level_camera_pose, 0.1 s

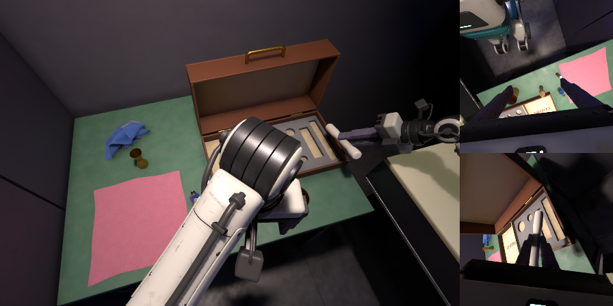R 370 621 437, -57 72 39, 68 69 -25, 21. L 27 445 111, 0 100 0, -100 0 -3, 128. Base. Camera 1584, 0 85 53, 100 1 0
R592655359443572539568569475021 L507611278500600500400500497128 B500500500

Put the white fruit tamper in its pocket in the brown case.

R591662370459572556588547506000
